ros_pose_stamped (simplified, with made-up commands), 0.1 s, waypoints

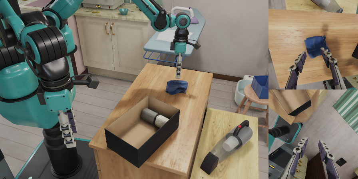R 390 -440 257, 0 1 -100, 35 -94 -1, 40. L 637 216 80, 0 -16 -99, 4 -99 16, 54. Camera 670 -848 715, -20 80 -57, 98 22 -4
right_pose: {position: {x: 0.3904, y: -0.4399, z: 0.2574}, orientation: {x: -0.984, y: -0.176, z: -0.002, w: 0.003}}
right_gripper: {position: 0.0400}
left_pose: {position: {x: 0.6365, y: 0.2164, z: 0.0800}, orientation: {x: 0.997, y: 0.018, z: 0.001, w: 0.081}}
left_gripper: {position: 0.0536}

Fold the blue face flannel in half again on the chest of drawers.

right_pose: {position: {x: 0.3900, y: -0.4404, z: 0.2572}, orientation: {x: -0.984, y: -0.176, z: -0.002, w: 0.003}}
left_pose: {position: {x: 0.6196, y: 0.2231, z: 0.0694}, orientation: {x: 0.993, y: 0.052, z: 0.008, w: 0.107}}
left_gripper: {position: 0.0376}
